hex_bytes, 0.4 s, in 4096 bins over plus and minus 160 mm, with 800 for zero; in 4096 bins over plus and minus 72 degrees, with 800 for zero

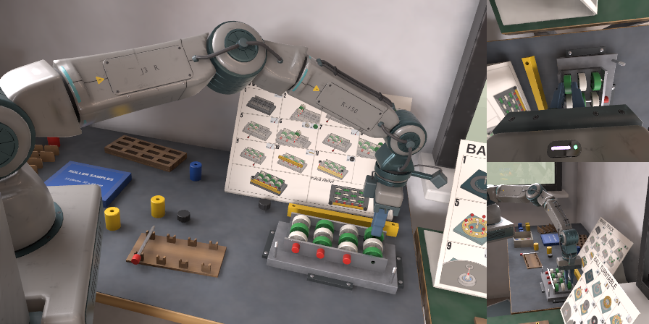R 323 576 764, 0 100 1, -24 1 -97, 13. Base. Camera 648, 3 50 87, 100 -7 0

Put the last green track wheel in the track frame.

8047FE857800800800BE9800800800
